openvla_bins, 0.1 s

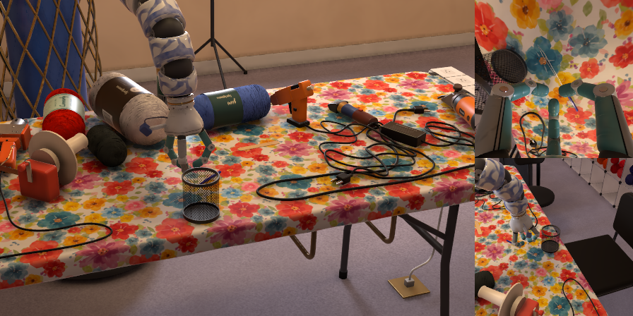R -111 26 1708, 10 94 32, 11 -33 94, 18, tips 0 -17 132, 15 9 132, -15 8 132. Camera 846, 1 -89 -45

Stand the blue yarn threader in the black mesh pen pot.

128 129 128 128 128 128 33 128 128 128 128 128 128 128 128 128
